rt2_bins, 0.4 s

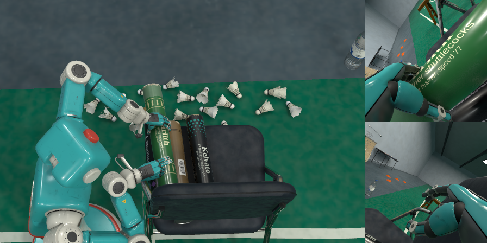R 357 77 781, 52 48 -71, 79 3 61, 41, tips 10 5 82, 16 56 83, 5 56 83, -6 26 43, -14 26 40. L 354 281 594, 12 -7 -99, -98 -14 -11, 63, tips 9 8 81, 14 -69 82, 3 -66 84, -9 -67 81, -19 -68 68. Camera 355 -480 2087, 5 47 -88, 100 -6 2

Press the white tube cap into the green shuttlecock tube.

0 128 128 128 128 128 128 90 128 128 128 128 128 128 128 128 128 128 128 128 128 128 128 131 125 87 131 121 119 49 128 128 128 128 128 128 128 128 128 128 128 128 128 128 128
